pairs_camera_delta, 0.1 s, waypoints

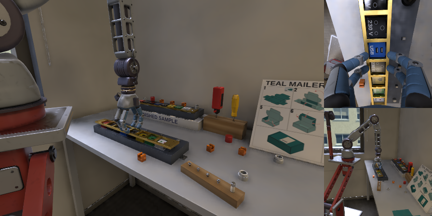R -137 84 687, 1 97 24, 61 -20 77, 40, tips 18 -27 145, 18 29 145, -18 29 146, -18 -30 145. Camera 324, -1 -97 -25

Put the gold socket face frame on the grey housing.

position x=+0 y=+11 z=+3 rotation rx=+0.6 ry=+0.0 rz=+0.0 grip=-15 thumb thumb_x=+0 thumb_y=+39 thumb_z=-20 index index_x=+0 index_y=-54 index_z=-36 middle middle_x=+0 middle_y=-54 middle_z=-35 ring ring_x=+0 ring_y=+57 ring_z=-37
